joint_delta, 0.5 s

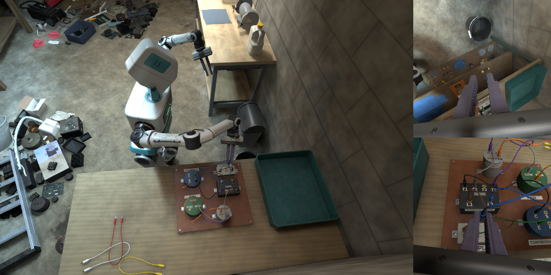R joints 110 7 -120 64 -89 105 -48, 567 -220 180, 6 -65 -75, -99 -10 1, 11. L joints 75 102 -37 119 -58 87 122, 354 365 320, 45 -36 -82, 89 18 41, 20. Torso joints 375. Base. Camera 440 -818 1411, -2 52 -86, 99 14 6

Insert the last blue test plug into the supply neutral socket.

R395454468420476470561489 L500500499500501499499500 B500500500
